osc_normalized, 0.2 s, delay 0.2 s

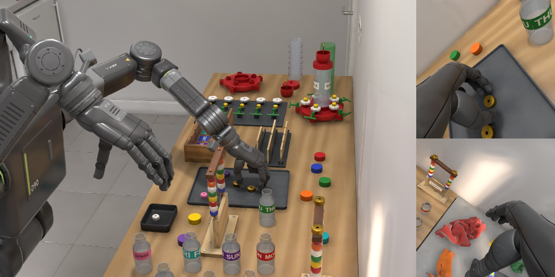R 437 -302 432, 0 0 -100, 100 0 0, 96, tips 15 -12 123, 21 106 124, 4 106 125, -13 107 122, -28 104 102. L 538 338 22, 0 0 -100, -100 1 0, 29, tips 15 -25 124, 24 -69 125, 6 -69 125, -10 -40 66, -21 -39 59. Base. Camera 745 -1081 914, -20 87 -46, 98 20 -5

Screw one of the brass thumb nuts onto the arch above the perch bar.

[0.000, 0.000, 0.000, 0.000, 0.000, 0.000, -1.00, 0.000, 0.000, 0.000, 0.000, 0.000, 0.000, 0.000, 0.000, 0.000, 0.000, 0.000, 0.000, 0.000, 0.000, 0.000, 0.000, 0.000, 0.000, 0.000, 0.000, 0.000, 0.52, -0.001, -0.026, 0.000, 0.000, 0.032, 0.000, 0.000, 0.027, 0.000, 0.000, 0.000, 0.000, 0.000, 0.000, 0.000, 0.000, 0.000, 0.000]
